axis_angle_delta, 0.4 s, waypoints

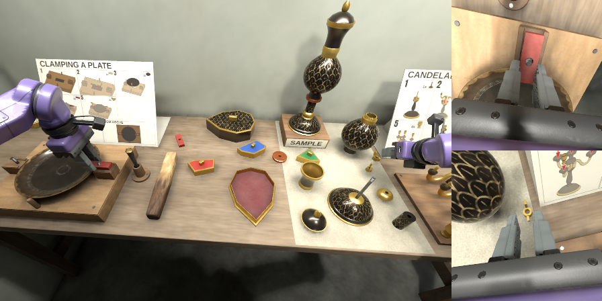R 610 -511 73, 67 -7 -74, -11 -99 0, 22. L 495 411 103, 0 -7 -100, -100 1 0, 22. Base. Head 3 46. Camera 131 4 551, 70 3 -72, 5 -100 0

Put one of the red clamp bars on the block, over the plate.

right position: 0.0 0.0 0.0
left position: 0.0 0.0 -0.5; gripper: 0.0
base: 0.0 0.0 0.0
